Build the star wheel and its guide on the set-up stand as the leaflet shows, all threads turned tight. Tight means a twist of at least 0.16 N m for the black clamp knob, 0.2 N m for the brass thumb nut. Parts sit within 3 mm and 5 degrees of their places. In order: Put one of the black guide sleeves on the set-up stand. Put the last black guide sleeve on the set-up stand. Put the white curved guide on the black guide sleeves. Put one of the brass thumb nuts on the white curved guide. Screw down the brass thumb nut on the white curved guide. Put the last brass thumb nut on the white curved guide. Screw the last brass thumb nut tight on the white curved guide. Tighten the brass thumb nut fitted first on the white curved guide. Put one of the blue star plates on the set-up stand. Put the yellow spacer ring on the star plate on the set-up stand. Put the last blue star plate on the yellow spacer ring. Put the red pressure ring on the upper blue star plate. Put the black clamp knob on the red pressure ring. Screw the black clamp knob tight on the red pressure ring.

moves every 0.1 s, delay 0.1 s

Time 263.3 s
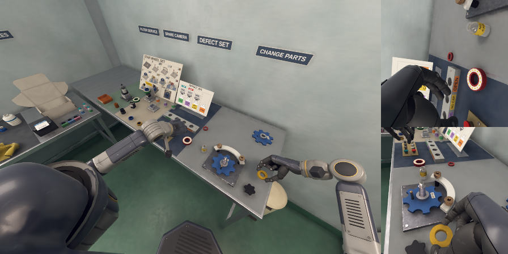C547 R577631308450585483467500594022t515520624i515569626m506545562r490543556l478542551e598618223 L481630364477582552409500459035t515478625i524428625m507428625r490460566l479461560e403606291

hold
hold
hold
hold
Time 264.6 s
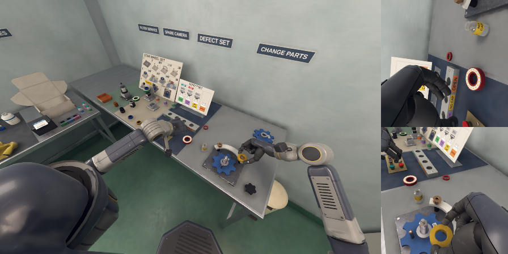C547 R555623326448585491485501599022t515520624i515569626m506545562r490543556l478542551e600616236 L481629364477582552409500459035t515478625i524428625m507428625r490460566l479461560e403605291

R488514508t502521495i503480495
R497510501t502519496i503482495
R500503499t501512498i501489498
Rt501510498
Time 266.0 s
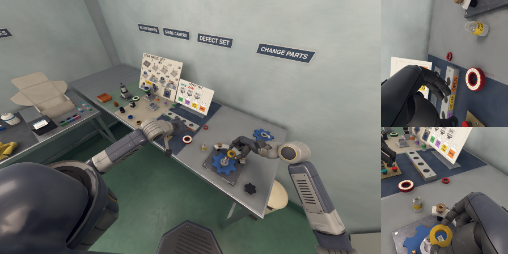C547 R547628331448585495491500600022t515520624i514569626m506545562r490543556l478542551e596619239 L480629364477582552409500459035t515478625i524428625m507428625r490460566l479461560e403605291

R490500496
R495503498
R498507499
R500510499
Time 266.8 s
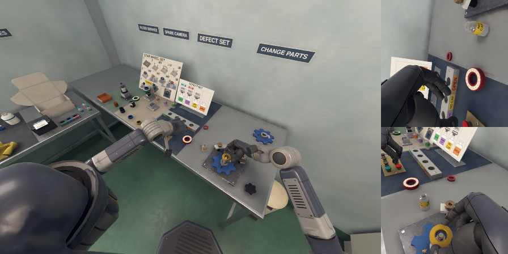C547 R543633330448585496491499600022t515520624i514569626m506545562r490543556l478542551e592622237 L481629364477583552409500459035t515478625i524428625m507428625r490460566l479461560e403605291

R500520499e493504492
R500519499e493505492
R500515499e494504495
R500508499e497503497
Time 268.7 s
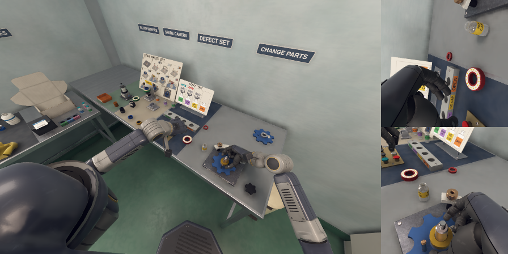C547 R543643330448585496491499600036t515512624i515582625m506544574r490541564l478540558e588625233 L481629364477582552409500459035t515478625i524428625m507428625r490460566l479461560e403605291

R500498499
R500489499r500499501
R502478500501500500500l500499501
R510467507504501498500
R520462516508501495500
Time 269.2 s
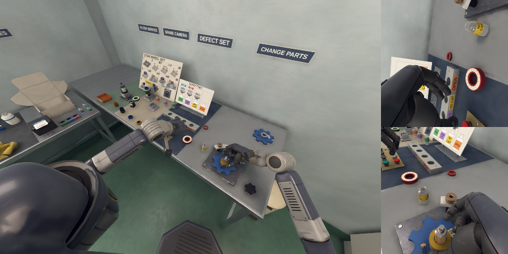C547 R543638330448585497491498600036t515512624i515582625m506544574r490540566l479539559e590624235 L481629364477582552409500459035t515478625i524428625m507428625r490460566l479461560e403605291

R532473527513501491500e521483514
R542490535516501488500e516487508
R547500538518501488500e509492505
R547502539518501487500e505495505
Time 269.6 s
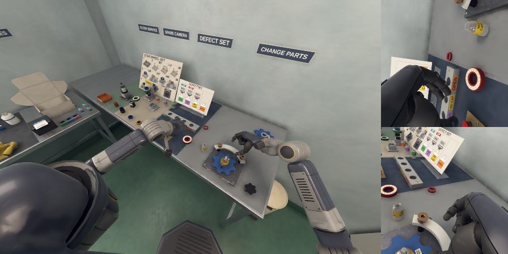C547 R557627342459590513491482598036t515512624i515582625m506544574r490540566l478539560e598617240 L481629364477582552409500459035t515478625i524428625m507428625r490460566l479461560e403605291

R548503539518502486500e505493508
R548503538517501485500e507491510
R549504536514501482500e509488515
R549505535510501478500
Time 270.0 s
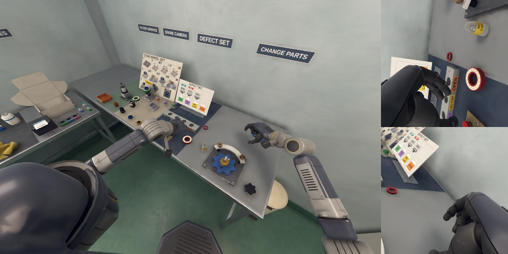C547 R578628360478591536486460591036t515512624i515582625m506544574r490540566l478539560e601614244 L481629364477582552409500459035t515478625i524428625m507428625r490460566l479461560e403605291

R548505531503501473500
R545505526496502470500
R538505518489502468500
R531508510485503469500
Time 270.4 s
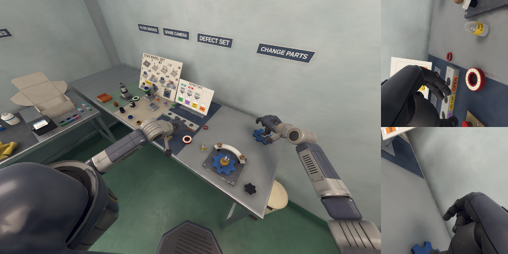C547 R600630374513591541472464589036t515512624i515582625m506544574r490540566l478539560e605604254 L480629364477582552409500459035t515478625i524428625m507428625r490460566l479461560e403605291

R524518506486503473500e499478527
R519529504488503478500
R512529502493502487500
R504523500497500495500
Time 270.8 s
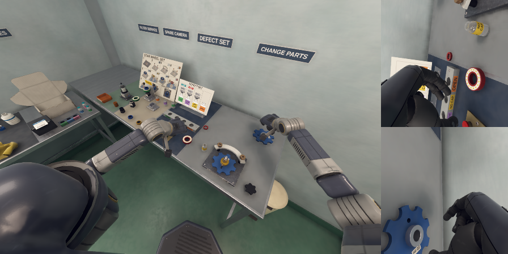C547 R613638377549584521467496594036t515512624i515582625m506544574r490540566l478539560e605595265 L480629364477582552409500459035t515478625i524428625m507428625r490460566l479461560e403605291

R500513498
R499504498
hold
hold
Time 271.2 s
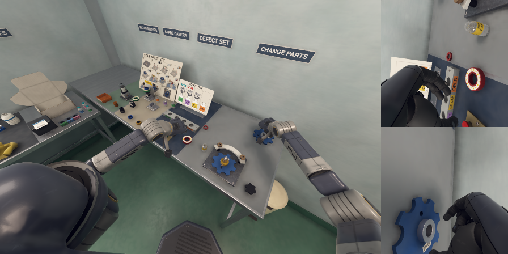C547 R614644377553583519467500594036t515512624i515582625m506544574r490540566l478539560e603596266 L480629364477582552409500459035t515478625i524428625m507428625r490460566l479461560e403605291

R498507498
R496514498
R497514498
R499511498
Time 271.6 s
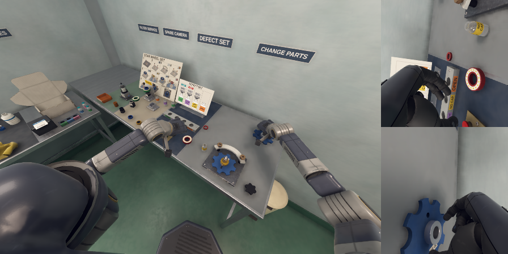C547 R613648377553583519467500594036t515512624i515582625m506544574r490540566l478539560e602598266 L480629364477583552409500459035t515478625i524428625m507428625r490460566l479461560e403605291

R500506498
hold
R500500499
Rt500505500i500495500
hold
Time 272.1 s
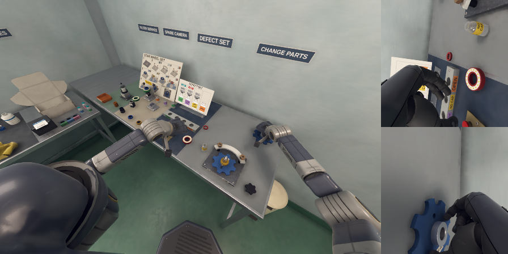C547 R613651377553583519467500594036t515512624i515582625m506544574r490540566l478539560e602599266 L480629364477582552409500459035t515478625i524428625m507428625r490460566l479461560e403605291

Ri501495500
R500499499t501504500i501495500
Rt501504500i500495500
Rt501504500i500495500
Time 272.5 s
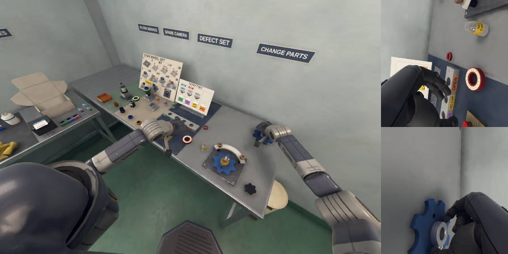C547 R613651377553583519467500594028t515517624i515575625m506544574r490540566l478539560e602599266 L480629364477582552409500459035t515478625i524428625m507428625r490460566l479461560e403605291

Rt500504500i500495500
Rt500504500i500499500
Rt500504500
Rt501505499i501493499
Rt501515497i502481496m500500497r500501498l501501498
Rt503525493i504472491r500500497
Rm500500497r500500497l501500497
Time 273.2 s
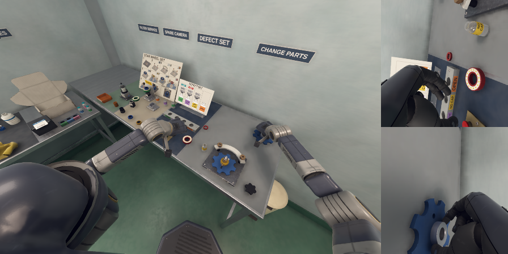C547 R613651377553583519467500594021t515521624i515572626m507544573r490540566l479539559e602599266 L480629364477582552409500459035t515478625i524428625m507428625r490460566l479461560e403605291

Rt502516497i502484496m500500497r500500497l501500497
Rt501512497i501488497m500500497r500500497
Rm500500497r500500497l500500498
Rm500500497r500500497l500500498
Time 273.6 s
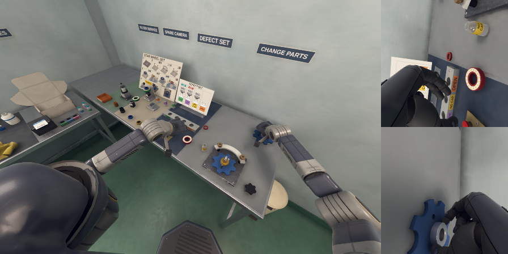C547 R613651377553583519467500594021t515521624i515570625m507544569r490540562l479539556e602599266 L480629364477582552409500459035t515478625i524428625m507428625r490460566l479461560e403605291

Rm500500497l500500498
Rt501513498m500500497r500501497l500501498
R499493499
R499481498m500501498l500501498
R492467493501497500500t501515497i501487497m500501498r499501499
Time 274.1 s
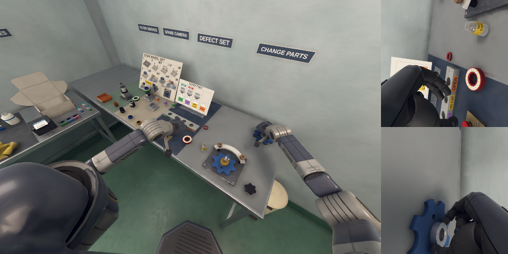C547 R613650377553583518467500594022t515521624i515570625m507544565r490541558l479540553e602599266 L480629364477582552409500459035t515478625i524428625m507428625r490460566l479461560e403605291

R480458484501491500500t501513497i501488497l500501499e516492486
R467460475500485500500t501516497i502485497r500501499l500501499e518494479
R457471467500480500500t502519496i503482496r500501499e515500475
R451481463500478500500t501521494i503479494r500502499e512504474
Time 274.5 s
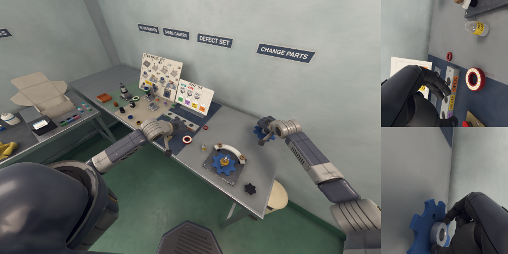C547 R605635371550582526456499590022t515521624i515571625m507545563r490542557l478541551e608597260 L480629364477582552409500459035t515478625i524428625m507428625r490460566l479461560e403605290

R450483463500477500500t502524493i503476492
R450484463499477500500t502526492i504474491
R450484463499477500500t502528492i504473491
R449483463499477500500e507496487
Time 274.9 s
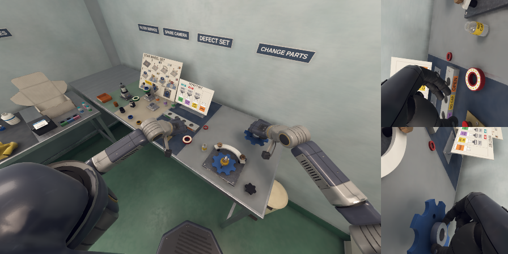C547 R584627357540582541429499570021t515522624i515570625m507545563r490543556l478542551e612598249 L480629364477583552409500459035t515478625i524428625m507428625r490460566l479461560e403605291

R449483463500476500500e507494491
R450483463500476501500e505494495
R450484463499477501500e504494499
R453491465499478500500e501497502
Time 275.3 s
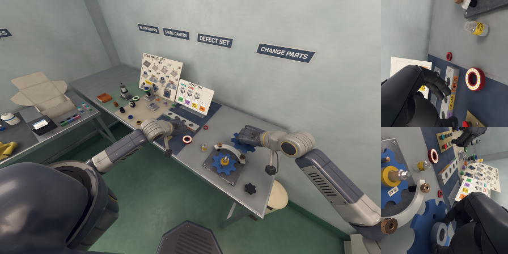C547 R562620342523582552409500541021t515522624i514570625m507545563r490543556l478542551e615597244 L480629364477583552409500459035t515478625i524428625m507428625r490460566l479461560e403605291

R457504468500480500500e497504501
R468515476500485501500e495509498
R484521488500492501500
R495519496
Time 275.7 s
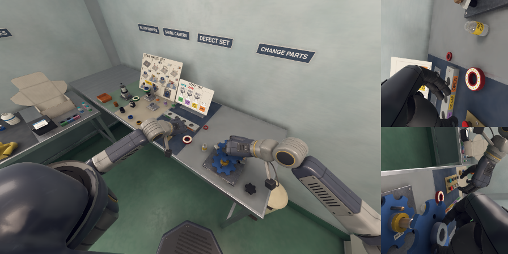C547 R544620329508582557401500514021t515522624i514570625m507545563r490543556l478542551e615598243 L481629364477583552409500459035t515478625i524428625m507428625r490460566l479461560e403605291

R499509498
hold
hold
hold
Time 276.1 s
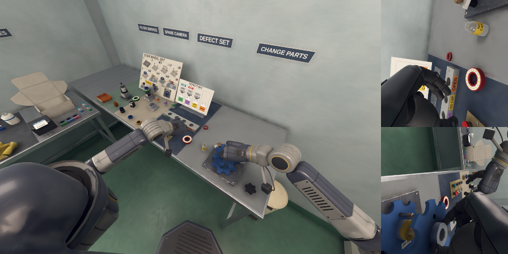C547 R542626328506582557401499512021t515522624i514570625m507545563r490543556l478542551e613600242 L480629364477582552409500459035t515478625i524428625m507428625r490460566l479461560e403605291

R500501499t501528492
R500503499500499499500
R500504499
R500505499499499499500
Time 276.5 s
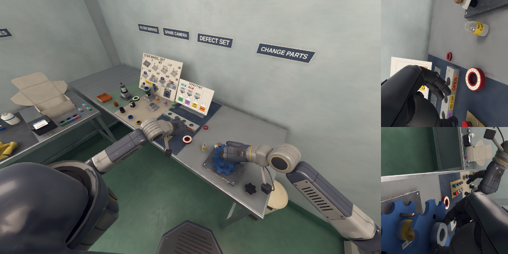C547 R542626328506582557401500511021t515522624i514570625m507545563r490543556l478542551e613601242 L481629364477582552409500459035t515478625i524428625m507428625r490460566l479461560e403605291

R500505499499499499500
R500505499500498499500
R499505498
R500504498
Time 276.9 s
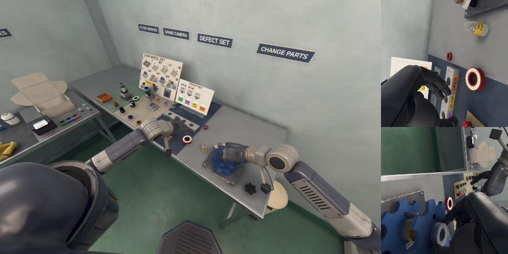C547 R542629328507582556400502509021t515522624i514570625m507545563r490543556l478542551e613601242 L481629364477582552409500459035t515478625i524428625m507428625r490460566l479461560e403605291

R500504499
R500505499
R500505498
R500505499
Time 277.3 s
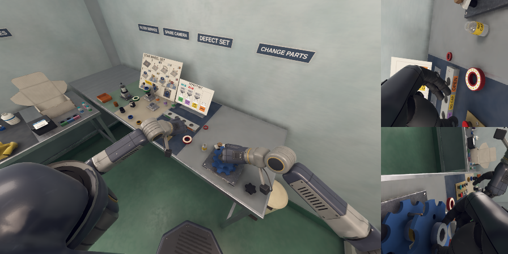C547 R542631328506582556400501509021t515522624i514570625m507545563r490543556l478542551e612602241 L481629364477582552409500459035t515478625i524428625m507428625r490460566l479461560e403605291

R500505499
R500505499
R500505499
R500505499500499500500
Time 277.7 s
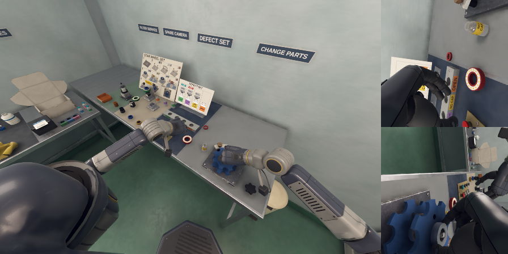C547 R542634328506582556400502509021t515522624i514570625m507545563r490543556l478542551e612603240 L481629364477582552409500459035t515478625i524428625m507428625r490460566l479461560e403605291

R500505499
R500505499
R500505499
R500505499
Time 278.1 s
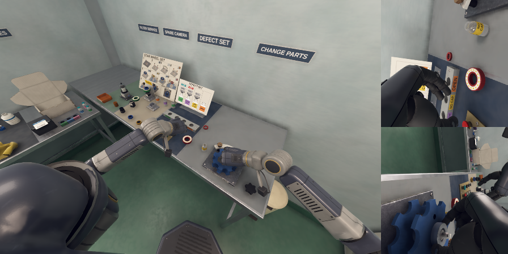C547 R542636328506583556400501508021t515522624i514570625m507545563r490543556l478542551e611604239 L481629364477582552409500459035t515478625i524428625m507428625r490460566l479461560e403605291

R500505499
Rt501527492
R500501499t500524493i504477493
Rt500510498i502490498
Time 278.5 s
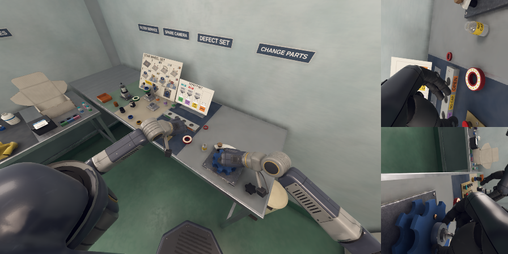C547 R542638328506582556400501508021t514522624i514570625m507545563r490543556l478542551e611605239 L481629364477582552409500459035t515478625i524428625m507428625r490460566l479461560e403605291

R500500499t500499500i500501500
Rt500498500i500502500
Rt500497500i500503500
Rt500497500i500504500
Rt500491500i500510500m500499504r500498504l500499503
Rt501493500i501511500m500499506r500499503
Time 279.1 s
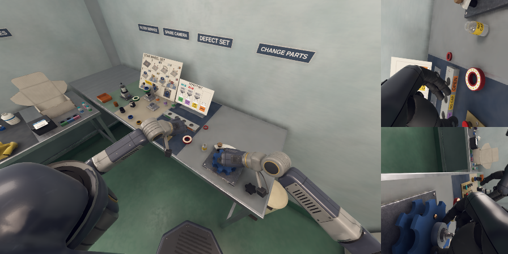C547 R542638328506582556400501508027t514517624i514574625m507545563r490543556l478542551e611605239 L481629364477583552409500459035t515478625i524428625m507428625r490460566l479461560e403605291

Ri502510500m500500506r500498507l501498506
Rt501499500i502506500m500500506r500499504
Rm500500505r500500504l500500503
Rm500499504r500500502l500500502
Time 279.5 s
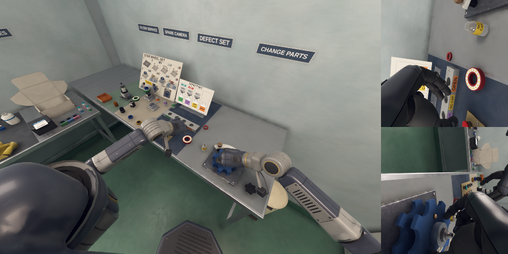C547 R542638328506582556400501508038t515512624i515584625m507544571r490541562l479539557e611605239 L481629364477582552409500459035t515478625i524428625m507428625r490460566l479461560e403605291

Rt500501500r500499503l500499503
Rt500506500i500494500l501499501
Rt501513499i501487500m500500497r500500499l501500498
Rt501519497i501480498r500500497
Ri502481497m500500497l501500497 Lt499503500i499496501m500502499
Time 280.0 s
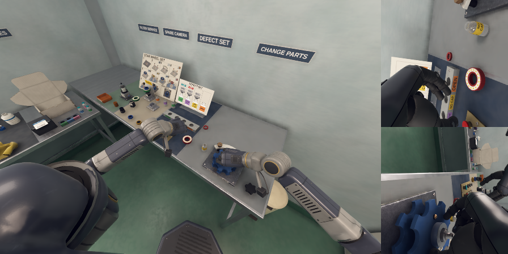C547 R542638328506582556400501508030t515517624i515581625m507543573r490540565l479539558e611605239 L481629364477582552409500459035t515478625i524428625m507428625r490460566l479461560e403605291

Rt501518497i501484497m500500497r500500497l501500498 Lt499512501i497486502m499515490
Rm500500497r500500497l501500498 Lt500523501i496475501m499527471
Rt502518496i502485497m500500497l500500498 Lt500529499i493473498m499523459
Rt502518496m500500497r500500497l500500498 Lt501523497i494481496m501512463
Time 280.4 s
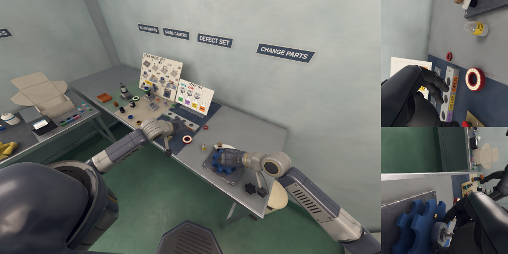C547 R542638328506583556400501508020t515522624i515571625m507543569r490540561l479539555e611605239 L481629364477582552409500459045t515490626i522414627m505445613r490460566l479461560e403605291

R499500500m500500497l500500498 Lt500512497m501501480
Li498497499m501501492
Rm500501498r500501498l500501499 Lm500500497
hold
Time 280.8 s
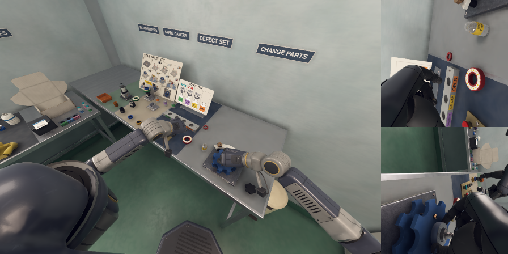C547 R542638328506582556400501508020t515523624i516571625m507544565r490540558l479539553e611605239 L481629364477582552409500459071t515512623i515395623m506456576r490460566l479461560e403605291

Rt501513497i501490498m500501498l500501499
Rt500508498i500495499r499501499l500501499 L500499499
R499492500t500506499i500498500l500501499 L502491501500499499500
R500481500500501499500t500504499i500499500m500500501r499501500l500501500 L505482503500499497500t500494502i500502501
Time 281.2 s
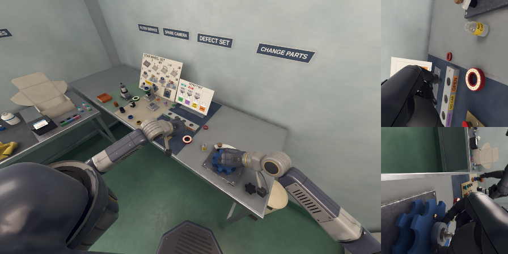C547 R542638328506583556400502508021t515522624i515572625m507545563r490541557l478541551e611605239 L481628364477583552409500459072t515512623i515395624m506456575r490460566l479461560e403605291

R511470504501506500500t499503500i500499500m500500503r500500502l500500502e508486505 L514488511499496491500t500485502i500510502
R526465509501513500500t499502500i500499500m500499504r500500503l501499503 L525501521498493484500t500484499i500511501
R543473514500520500500t500495500i500502500m500499510r500498509l501498508 L531510526497491481500i500513498
R554485518500526501500t500488500i500510500m500499508 L533515527497490481500t500493493i500511492
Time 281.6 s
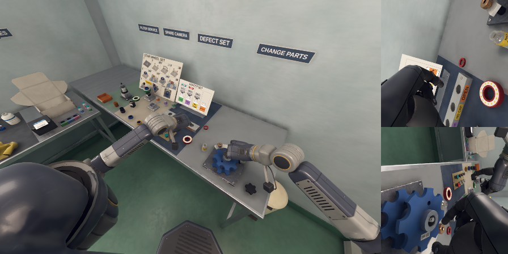C547 R550626331514582555402502522019t515524624i515572625m507544566r490541559l478540554e614600240 L489626371488587548413514452051t515497624i515406625m506456575r490460566l479461560e408607295

R552493518501525501500m499500506 L529515523496491485500t501491488i501514483
R528497509501514500500i500506500 L516508512497495493500t501490485i501510485
R507498501m500500501 L504502502500498498500t501494495i500502498m500500499
Lt499494498i500505498m500500497r500500498l500500498
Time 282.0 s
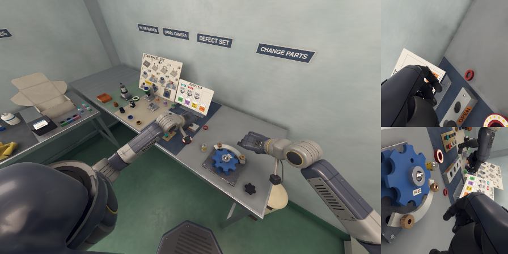C547 R567623336527582550412501547035t515513624i515581625m506543574r490540566l479539560e614600236 L499631378498591542422525442031t516485610i516422609m506456575r490460566l479461560e418612299

R498499499500500500500 Lt499500500i500501499m500500499r500499500l500501500
Lt500495497i501506495m500500499r500500498l500500499
Lt500491497i501508497m500500497r500500497l500500497
R498500499t500499500i500501500 Lt501488494i502511495r500500497l501500497
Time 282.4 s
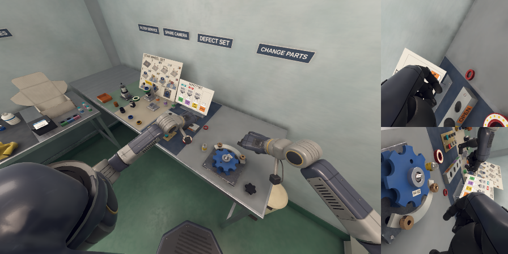C547 R567623336527582550412501548035t515512624i515582625m506543574r490540566l479539560e614600237 L499631378498590543422526442025t516481609i516426608m506456573r490460565l479461559e419613298

R489500495 Lt500504498i499495500m500500502r500500502l500500502
R478500491500499500500 Lr500500502l500500502
R468500488500498500500 Lr500500502l500500502
R462501487 Lm500500501r500500501l500500501
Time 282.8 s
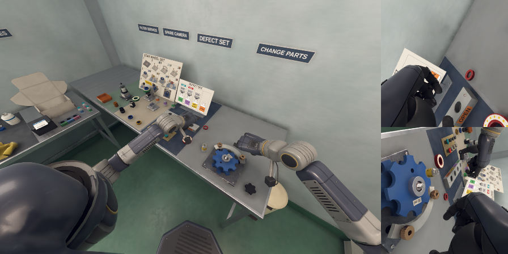C547 R561623334527582550412501547036t515512624i515582625m506543574r490540566l479539560e613601238 L499631378498590543422526443026t516481607i516424607m506456574r490460565l478461559e418613298

R461502486500498501500 Li500499500
R463503487 Lr500500501
R474509490501499500500
R485516494500499500500
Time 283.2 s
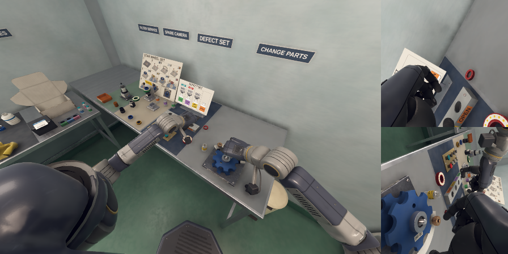C547 R545625329525583550410500545036t515512624i515582625m506543574r490540566l479539560e609606243 L499631378498590543422526442029t516483607i516422607m506456574r490460566l478461560e419613298

R494519497
R499519499
R501516499
R500512499
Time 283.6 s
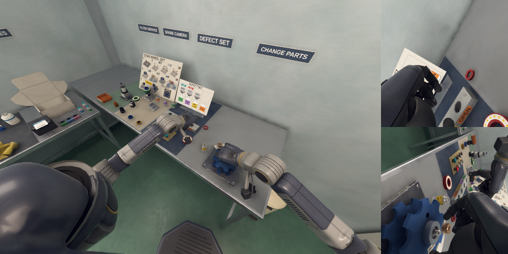C547 R542633328525583550410500544036t515512624i515582625m506543574r490540566l479539560e606610240 L499631378498590543422526443029t516483607i516422607m506456574r490460566l478461560e419613298

R500507499
hold
hold
hold
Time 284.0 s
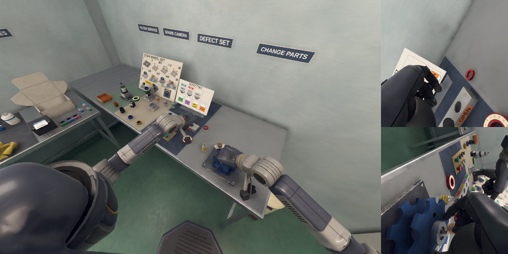C547 R542636328525583550410500544036t515512624i515582625m506543574r490540566l479539560e605611238 L499631378498590543422526443029t516483607i516422607m506456574r490460566l478461560e419613298

hold
R500500498t500505500i500496500
Ri500495500
Rt500505500i500495500
Rt500504500i500495500
Ri500495500
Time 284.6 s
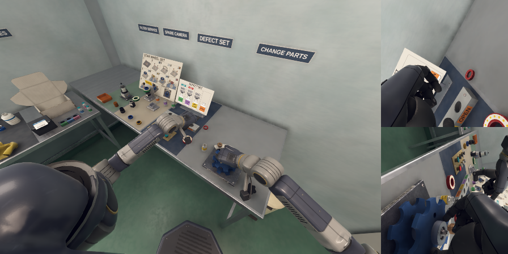C547 R542636328525583550410500544030t515516624i515578625m506543574r490540566l479539560e605611238 L499631378498590543422526443029t516483607i516422607m506456574r490460566l478461560e419613298

Rt500503500i500496500
Rt500503500i500496500
Rt500504500i500501500
hold
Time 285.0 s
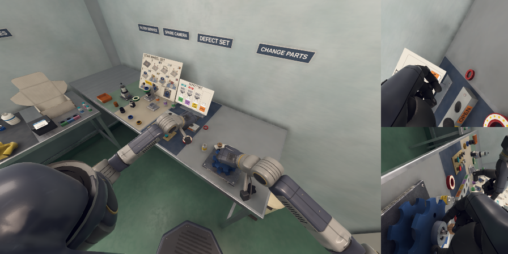C547 R542636328525583550410500544024t515520624i515574625m506543574r490540566l479539560e605611238 L499631378498590543422526443029t516483607i516422607m506456574r490460566l478461560e419613298

R500500499t500504500
Ri500494500
Rt501514497i502483497m500500497r500501498l500500498
Rt502524493i503474493r500500497
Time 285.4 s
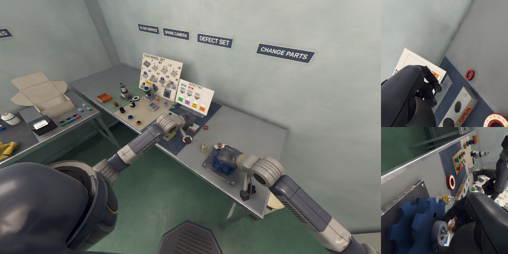C547 R542636328525583550410500544021t515522624i515574625m506543574r490540566l479539560e605611238 L499631378498590543422526443029t516483607i516422607m506456574r490460566l478461560e418613298

Rt503527492i504473492m500500497l501500497
Rt502525493i503475493m500500497r500500497
Rt501516496i502484496m500500497r500500497l501501497
Rt501513497i501486497m500500497
Rt501512497i501487497m500500497r500500497l500500498
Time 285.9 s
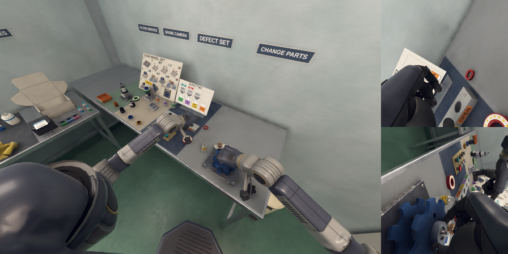C547 R542636328525583550410500544019t515523624i515572625m507543569r490540562l479540556e605611238 L499631378498590543422526443029t516483607i516422607m506456574r490460566l478461560e419613298

R500499499m500500497l500500498
Rm500500497r500501497l500500498
Rm500500497l500501498
hold
Rm500501498r500501498l500501498
R500499499501500499500
